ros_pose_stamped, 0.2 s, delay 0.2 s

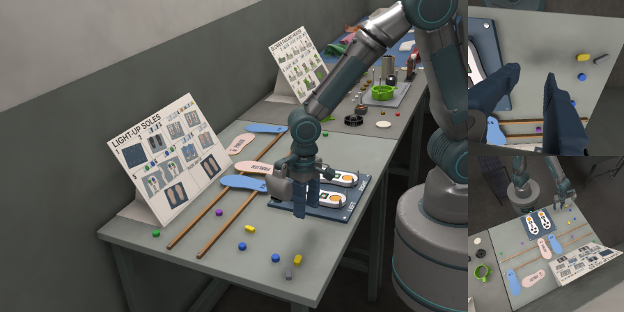R 318 307 886, 3 8 -100, 2 100 8, 46. Base. Camera -283 1122 1594, 63 -62 -46, -73 -67 -10
pose: {position: {x: 0.3176, y: 0.3069, z: 0.8855}, orientation: {x: 0.009, y: 0.999, z: 0.039, w: 0.013}}
gripper: {position: 0.0458}
base: {forward: 0.0000, left: 0.0000, turn_left: 0.000}

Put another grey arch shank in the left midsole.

pose: {position: {x: 0.2715, y: 0.4131, z: 0.8805}, orientation: {x: -0.237, y: 0.970, z: 0.046, w: -0.006}}
base: {forward: 0.0001, left: -0.0001, turn_left: 0.000}
